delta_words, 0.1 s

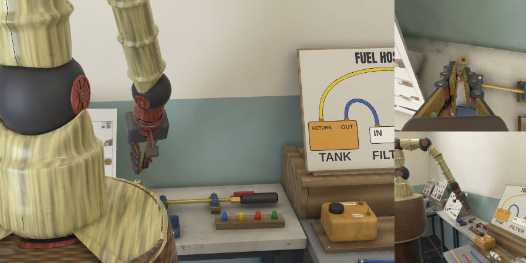R -140 609 1367, -16 83 54, 96 0 28, 10. Camera 748, 0 36 93, 100 1 0

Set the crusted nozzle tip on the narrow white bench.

R right 29 down 13 away 31 cw 2 close 3
